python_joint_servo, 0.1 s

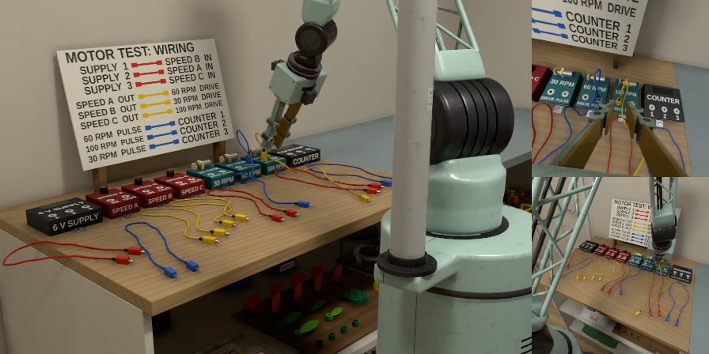R joints 24 30 130 -46 -13 23, 718 -244 98, 51 -5 -86, 0 -100 5, 30. Torso joints 47. Camera -522 988 489, 69 -67 -27, -70 -71 -2
arm.servo_j([0.416, 0.519, 2.272, -0.806, -0.228, 0.404])
arm.gripper.move(0.030)
torso.move(0.047)

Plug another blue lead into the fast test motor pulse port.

arm.servo_j([0.377, 0.439, 2.265, -0.789, -0.051, 0.375])
